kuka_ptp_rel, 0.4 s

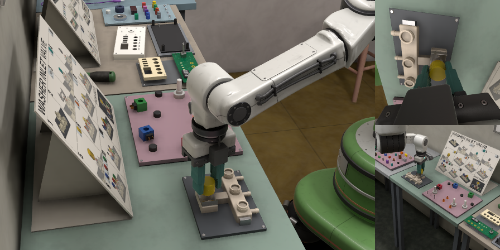R joints -42 66 94 50 -73 -72 -93, 903 113 49, 0 0 -100, 99 -13 0, 32. Torso joints 552. Base. Camera 1449 757 744, -51 -66 -55, -80 60 2

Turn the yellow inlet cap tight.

PTP_REL {A1 0.04, A2 0.44, A3 1.41, A4 -0.11, A5 -1.28, A6 0.88, A7 47.68}
GRIP(1.2)
SET_torso({t1 1.5})
